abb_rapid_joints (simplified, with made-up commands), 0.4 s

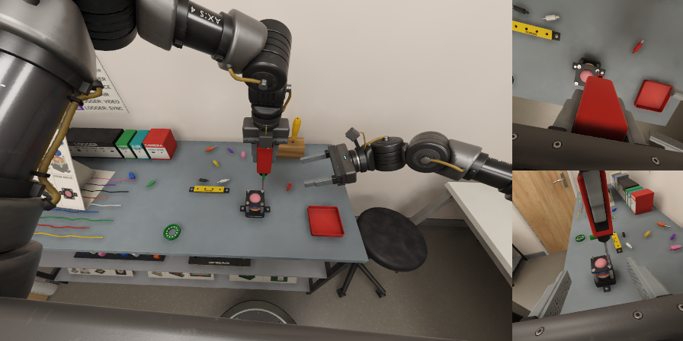R joints 75 51 -89 105 -26 29 -119, 505 -114 1083, -4 93 -38, 100 4 0, 78. L joints 121 -4 -123 91 -55 31 7, 518 11 1116, -1 0 -100, 4 -100 0, 42. Torso joints 827. Base. Camera 130 6 1518, 64 5 -76, 7 -100 0
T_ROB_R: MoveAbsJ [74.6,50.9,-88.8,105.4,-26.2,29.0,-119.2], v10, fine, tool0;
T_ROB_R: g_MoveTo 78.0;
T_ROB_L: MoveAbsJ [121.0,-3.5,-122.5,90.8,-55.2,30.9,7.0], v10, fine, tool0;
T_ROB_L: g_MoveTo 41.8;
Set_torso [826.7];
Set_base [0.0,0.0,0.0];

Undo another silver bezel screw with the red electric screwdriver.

T_ROB_R: MoveAbsJ [74.6,50.8,-88.8,105.2,-26.2,29.2,-119.3], v10, fine, tool0;
T_ROB_L: MoveAbsJ [123.2,-1.9,-118.9,100.6,-54.8,28.0,14.7], v150, fine, tool0;
T_ROB_L: g_MoveTo 32.0;
